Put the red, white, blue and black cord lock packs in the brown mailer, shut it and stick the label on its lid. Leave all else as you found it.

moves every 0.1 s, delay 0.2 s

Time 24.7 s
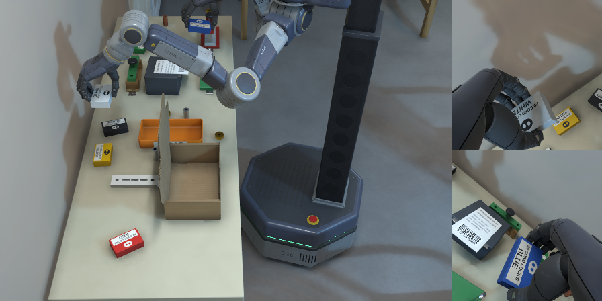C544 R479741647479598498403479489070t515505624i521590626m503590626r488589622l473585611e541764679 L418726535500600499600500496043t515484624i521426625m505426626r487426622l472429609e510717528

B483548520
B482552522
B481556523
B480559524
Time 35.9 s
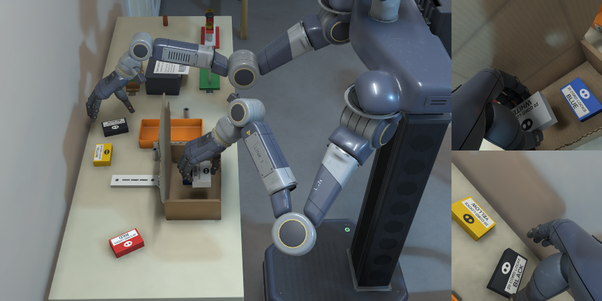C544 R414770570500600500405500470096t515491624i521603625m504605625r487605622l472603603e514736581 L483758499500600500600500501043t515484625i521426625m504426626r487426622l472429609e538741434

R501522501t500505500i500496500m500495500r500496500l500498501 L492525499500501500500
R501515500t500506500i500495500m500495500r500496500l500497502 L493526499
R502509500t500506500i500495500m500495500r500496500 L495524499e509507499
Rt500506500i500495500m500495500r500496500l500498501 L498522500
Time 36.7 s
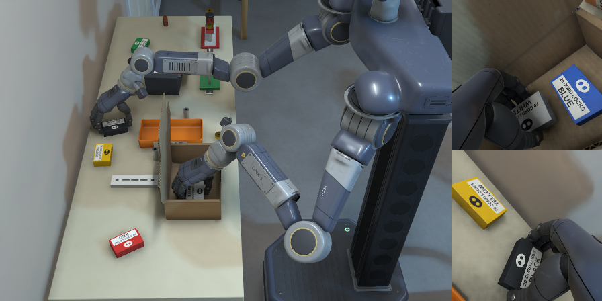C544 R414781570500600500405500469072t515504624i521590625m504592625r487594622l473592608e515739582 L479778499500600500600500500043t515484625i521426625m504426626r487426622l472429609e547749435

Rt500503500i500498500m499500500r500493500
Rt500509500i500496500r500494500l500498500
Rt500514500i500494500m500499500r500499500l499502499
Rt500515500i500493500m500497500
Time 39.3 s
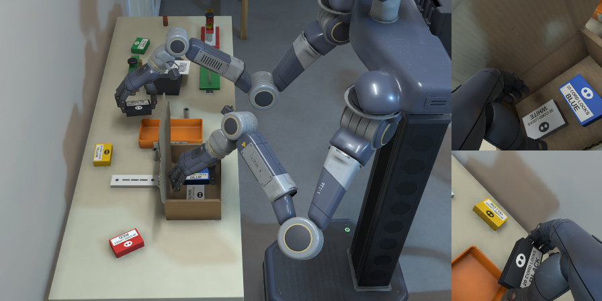C544 R440759568488599497404488476070t515505624i521590625m504590625r487590622l473583611e534759580 L481763499500600500600500500077t515499625i522407626m504407626r487407622l472406607e539742434

R553486496498503505500 L515486460500510500500t500499500
R553486496498503505500 L510491451500511500500e547499474
R551487495498504505500 L508494448500512500500e550498477
R549489491498504504500 L507494448500512500500
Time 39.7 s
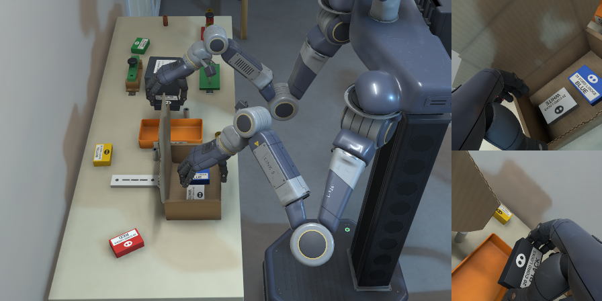C544 R460754567480598495404479481070t515505624i521590625m504590625r487590622l473583611e546766580 L487755488500600500600500491078t515500625i522407626m504407626r487407622l472407608e549742427

R541493479499504501500 L503494449500513500500
R530498465500505497500 L497494451499514500500
R515504455501505494500 L481496459499515500500
R503508451501504492500 L465497470500516500500
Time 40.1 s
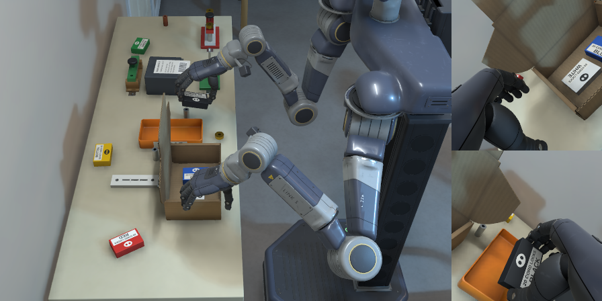C544 R481749560474596494404474489070t515505624i521590625m504590625r487590622l473583611e559771579 L489752463500600500595500470077t515499625i522407626m504407626r487407622l472407608e571741418

R496510449501503491500 L454498485500515500500e465479495
R495509450501503490500 L449499496499513500500
R496509451501504491500 L448499500499512501500
R496509452501504492500 L449499501499512501500
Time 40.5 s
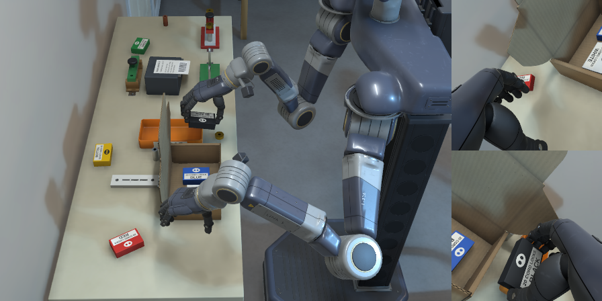C544 R483753538486599498401486494070t515505624i521590625m504590625r487590622l473583611e550767570 L473751451500600501586500450077t515499625i522407626m504407626r487407622l472407608e557732416

R497508458501502493500 L449499502499512501500
R498505469500502494500 L449500502499512501500e452475520
R499503484 L454503504499512500500
L459506505499512500500
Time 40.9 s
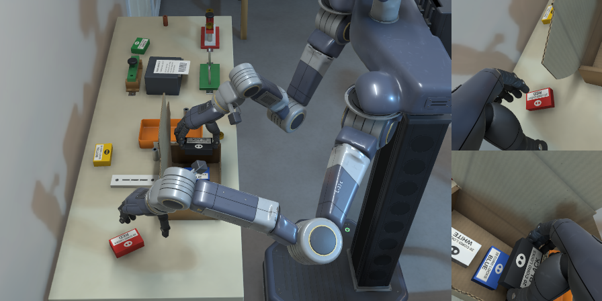C544 R481756520497600500400497499070t515505624i521590625m504590625r487590622l473583611e545762562 L453751451500600500577500436077t515499625i522407626m504407626r487407622l472407608e542726421

L472515511499513501500
L490528518499514501500
L505535520500513501500
L512531518500510500500
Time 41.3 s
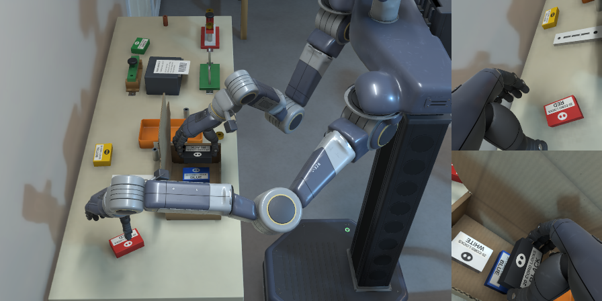C544 R481757516500600500400500500070t515505624i521590625m504590625r487590622l473584611e544760559 L434756454500600500561500421077t515499625i522407626m504407626r487407622l472407608e523718435

L511520513499506500500
L507509507
hold
R501499501 L501499501500500500500
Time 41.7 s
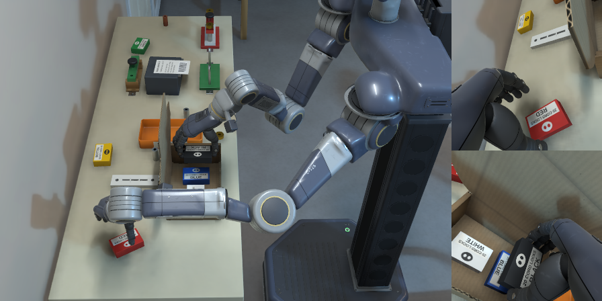C544 R481757516500600500400500500070t515505624i521590625m504590625r487590622l473584611e544760559 L437767461500600500551500414077t515499625i522407626m504407626r487407622l472407608e524724436

hold
hold
hold
Rt499513500l500502499
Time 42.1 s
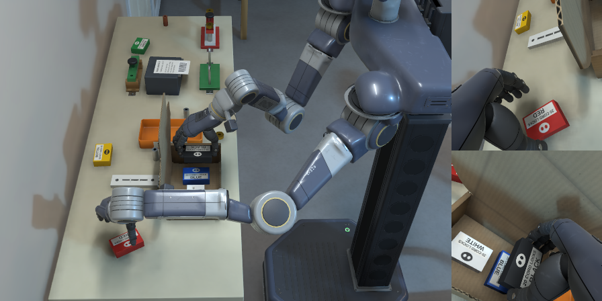C544 R481757516500600500400500500070t515505624i521590625m504590625r487590622l473584611e544760559 L437768461500600500551500414077t515499625i522407626m504407626r487407622l472407608e524724436

R501499502 L502498501
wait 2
R501500501
hold
R500501501 L501501502t500497500i499504500m500504500r500503500l500505501
R499507502 L502511502t500496500r500504500
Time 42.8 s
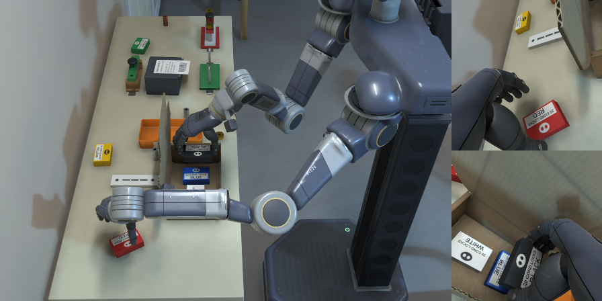C544 R481757516500600500400500500070t514505624i521589625m504590625r487590622l474582611e544760559 L438767461500600500551500414077t515499625i522407626m504407626r487407622l472407608e524724436

R498514504 L502522502t500496500i500504500m500504500r500504500l500506501e500506503
R497520504 L501525501t500496500i500504500m500505500r500504500l499501500
R496523504 L501522501t500496500i500504500m500505500r500504500l499499499
R498522503 L501515501t500496500i500504500m500505500r500504500l499497498
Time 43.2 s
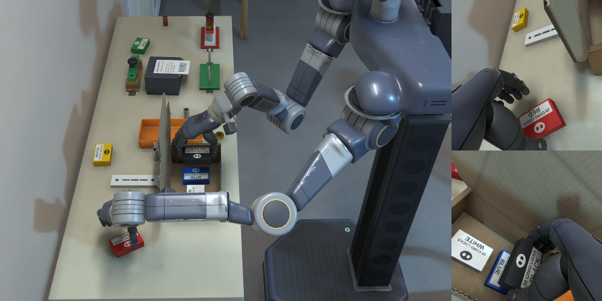C544 R480761516500600500400500500070t514505624i521589625m504590625r487590622l474582611e545761561 L438773461500600500551500414070t515496625i521411626m504411626r487410622l473415610e525726436

R500520502t501514500l499503498 L501508501t500496500i500505500m500505500r500505500l499497498
R501516501 L502503501t500496500i500505500m500505500r500505500l499497498
R502512500 Lt500496500i500505500m500505500r500505500l499493498
R501506500 Lt500496500i500505500m500506500r500505500l499492498
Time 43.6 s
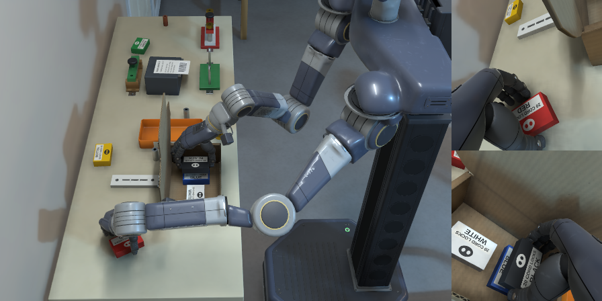C544 R479771517500600500400500500070t514505624i521589625m504590625r487590622l474582611e550765565 L438780461500600500551500414059t515491625i521417626m504417626r487416622l473417611e525729438

R501502501 Lt500496500i500505500m500506500r500505500
Lt500496500i500505500m500506500r500505500
Lt500496500i500505500m500506500r500505500
Lt500501500i500505500m500501499r500506500
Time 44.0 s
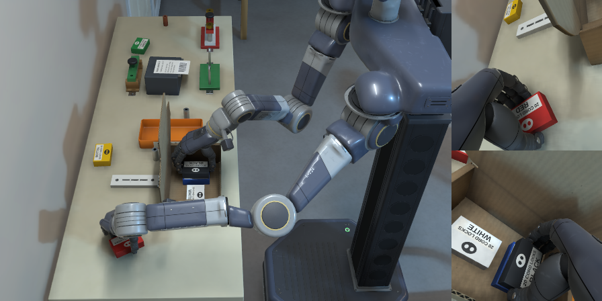C544 R479774517500600500400500500070t515505624i521589625m504590625r487590622l474582611e551766566 L438780461500600500551500414048t515486625i521423626m504424626r487422622l472410609e525729438

Li500502500r500506500
Lt500495499m500502499r500506500
Lt500488498i500502499m500504499r500501499
Lt500486499i500505499r500503499
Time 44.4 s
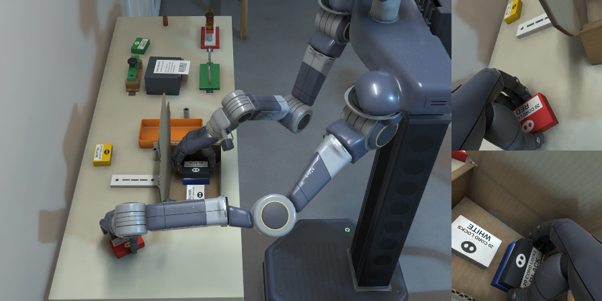C544 R479774517500600500400500500070t515505624i521589625m504590625r487590622l474582611e551766566 L438780461500600500551500414047t515488625i521427626m504426625r487428622l472410609e525729438

Li500506499
Rt501510500i500494501m500497500l500499500 L501498501i500507499m500504499r501503499
R501498501t500503500i500498500m500499500r500499500l500501500 L501491501
Rt500499500i500501500m500501500r500501500 L501482501
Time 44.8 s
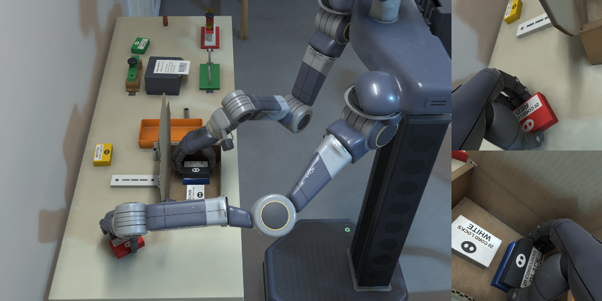C544 R479774517500600500400500500070t515505624i521589625m504590625r487590622l474582611e551766566 L438780461500600500551500414044t516485625i521427625m504427625r487428622l472410609e525729438

Rt499498500i500502500m500502500r500503500l499505499 L501474500
R501498501t500497500i500503500m500504500r500504500l500504499 L503468498500499500500
R501491501t500496500i500504500m500505500r500505500l500505499 L505461493500495500500
R501483500t500495500i500505500l499509497 L509458486500491500500e510487481
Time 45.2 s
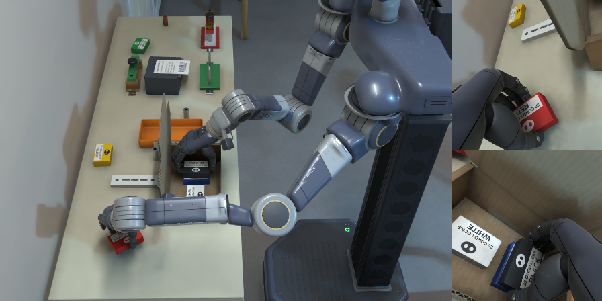C544 R479774517500600500400500500074t515502624i521592625m504592625r487592622l474583611e551765566 L438772461500600500551500414043t516486625i521427625m504428625r488429621l472410609e525726436

R502475500500500500500i500503500m500502500l499509497 L518460482500487500500e520492475
R504469501l499508497 L529466481500484500500e530500472
R509467505500499500500l499505498 L541477487500483500500e540511473
R513470513500498501500t500501500l500503499 L550488495500483500500e546518477
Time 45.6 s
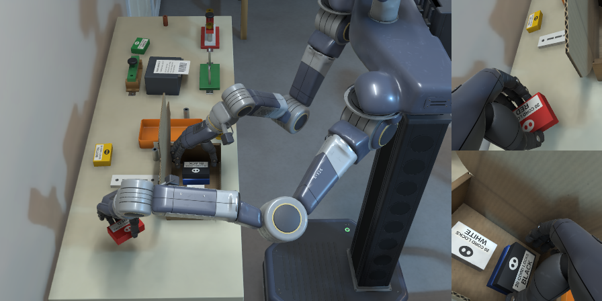C544 R479767517500600500400500500083t515498624i521596625m504596625r487596622l473591608e548764563 L442757455500600500561500421043t516486625i521427625m504428625r488429621l472410609e530723428

R510480529500497502500 L553495501501484500500e548521483
R504491543499496503500l500501500 L553498506501484499500t499488498r500501500e545521489
R501497550499496503500 L548501516500483499500e538520496
R501497551500495503500 L541503527500483499500e528518501
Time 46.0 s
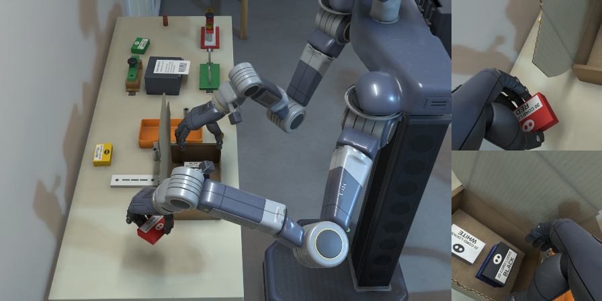C544 R483755523498600500400498497083t515498624i521596625m504596625r487596622l472596606e546762563 L462751451499600500579501439043t516486625i521427625m504428625r488429621l472410609e550729418

R501497550500495504500 L529505539500483499500e510514505
R501498548499496504500 L518506547500483499500e492510508
R500498541499497503500 L510506553500484500500e478506511
R500498532500497502500 L506506554500484500500
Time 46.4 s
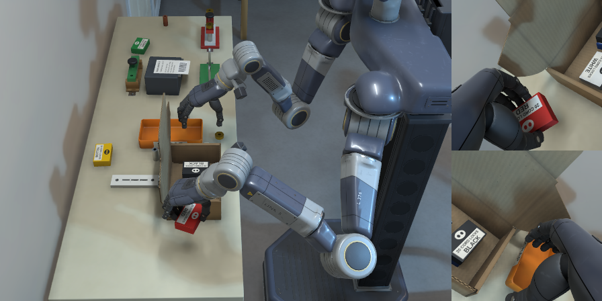C544 R483754547492600498401492489083t515498624i521596625m504596625r487596622l472596607e552768575 L480752464500600500594500465043t515486624i521427625m504428625r488428622l472410609e561738419

R501499518 L505506554500485500500
L505506552500485500500
L505505544501487500500
L504504534501490500500e471499522
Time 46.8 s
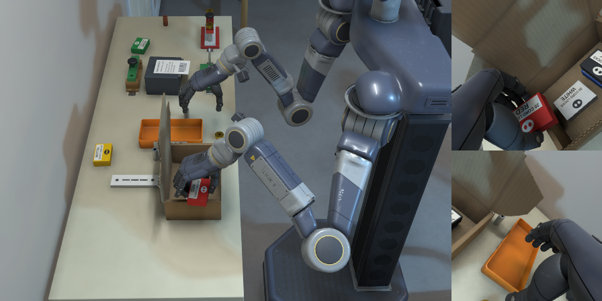C544 R483753559490599497402489486083t515498624i521596625m504596625r487596622l472596607e554769577 L483755487500600499599500488043t515486624i521427625m504428625r488428622l472410609e545740428

L503502519e483497512
hold
L501500500500500500500
hold
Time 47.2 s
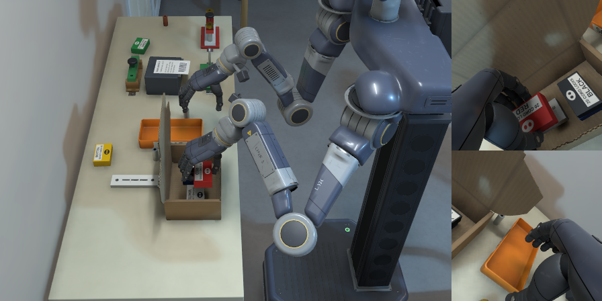C544 R483753559490599497402489486083t515498624i521596625m504596625r487596622l472596607e554769577 L484757499500600500600500500043t515486624i521427625m504428625r488428622l472410609e537740433

hold
hold
hold
L501500500
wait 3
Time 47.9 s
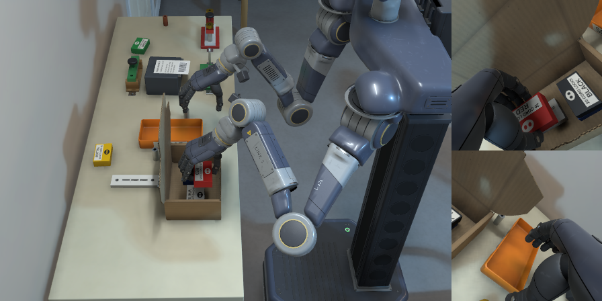C544 R483753558490599497402490486083t515498624i521596625m504596625r487596622l472596607e554769577 L484757499500600500600500500043t515486624i521427625m504428625r488428622l472410609e537740433

L496506500
L492513499
L490520498
L490523499500499500500
L494523500
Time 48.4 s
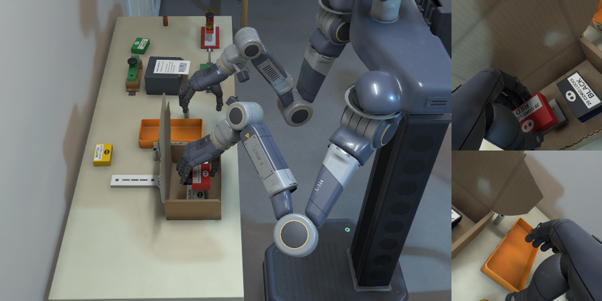C544 R483753558490599497402490486083t515498624i521596625m504596625r487596622l472596607e554769577 L481761499500600500600500500043t515486624i521427625m504428625r488428622l472410609e539742434

L498521500e509507499
L501517500
L502512500
L501506500
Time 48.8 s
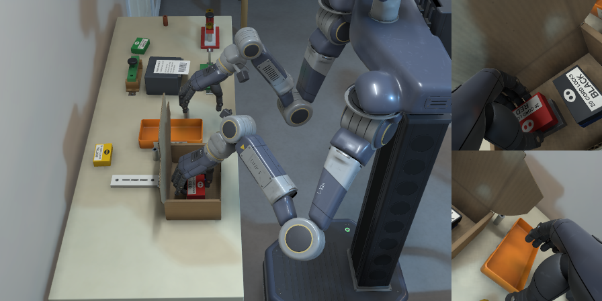C544 R483753558490599497402490486083t515498624i521596625m504596625r487596622l472596607e554769577 L479772498500600500600500500043t515486624i521427625m504428625r488428622l472410609e543746434

hold
Lt501488498m500504499
hold
L501499501t500491499i500504499m500503499
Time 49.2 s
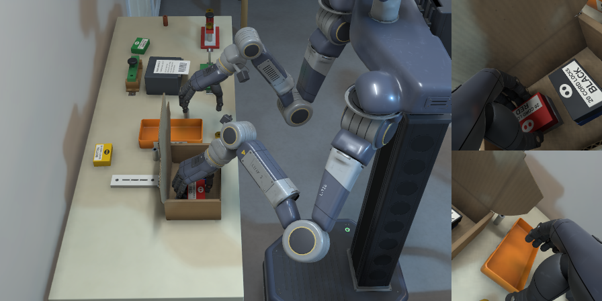C544 R483753558490599497402490486083t515498624i521596625m504596625r487596622l472596607e554769577 L479774498500600500600500500043t515486624i521427625m504428625r488428622l472410609e544747434

Lt500497500i500501500m500501500r500501500
Lt499501500i500499500m500499500r500499500l500499500
Lt499502500i500498500m500498500r500497500l500498499
L501497500t500503500i500497500m500496500r500496500l500496499
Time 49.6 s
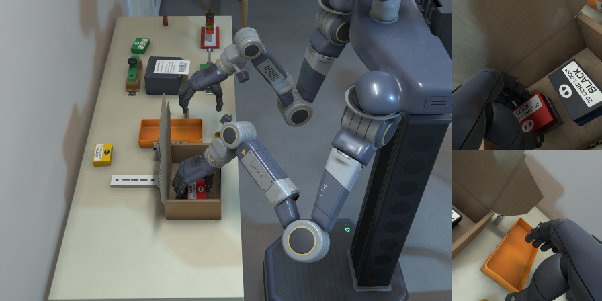C544 R483753558490599497402490486083t515498624i521596625m504596625r487596622l472596607e554769577 L479774499500600500600500500045t516487624i521426625m504427625r488428622l472410609e544747434

L501492500t500504500i500496500m500495500r500495500l500495498
L501485501t500511500i500486500m500486500r500485500l499490495
L501478501t500513500i500482500m500482500r500482500l500490495
L503473500t500509500r500485500
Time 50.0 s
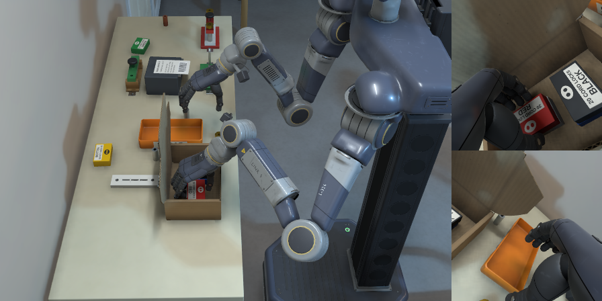C544 R483753558490599497402489486083t515498624i521596625m504596625r487596622l472596607e554769577 L479771499500600500600500500057t515492624i521420626m504420625r488420622l472405607e543746434

L511472501l500497499e489487498
L517473502l500503502e490488497
L517475503
L513479502l500505503
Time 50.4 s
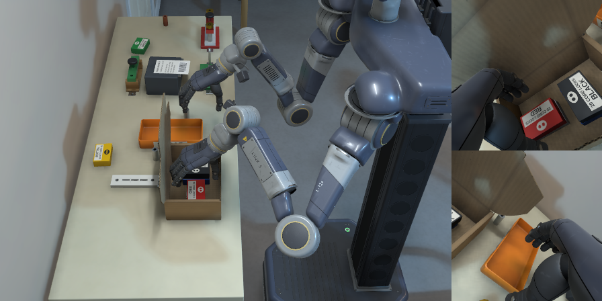C544 R483753558490599497402490486083t515498624i521596625m504596625r487596622l472596607e554769577 L483759499500600500600500500080t515501624i521406625m504406625r488406622l472398604e538741433

L506487501l500504502
hold
hold
hold
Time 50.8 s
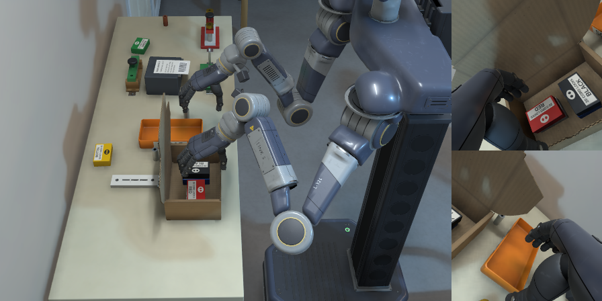C544 R483753558490599497402490486083t515498624i521596625m504596625r487596622l472596607e554769577 L486753499500600500600500500080t515501624i521406625m504406625r488406622l472404606e535739434

B499499501
B494493510
B484482525
B475471541
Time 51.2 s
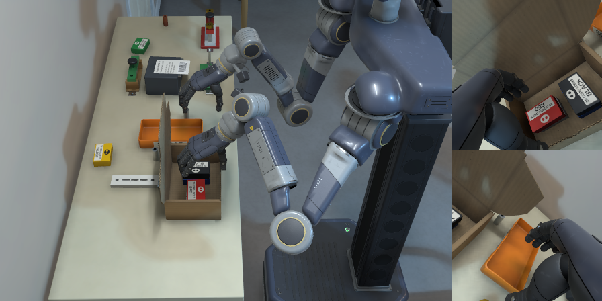C544 R483753558490599497402490485083t515498624i521596625m504596625r487596622l472596607e554769578 L486754499500600500600500501080t515501624i521406625m504406625r488406622l472404607e537739434

B468463551
B466460554
B468462550
B475470541
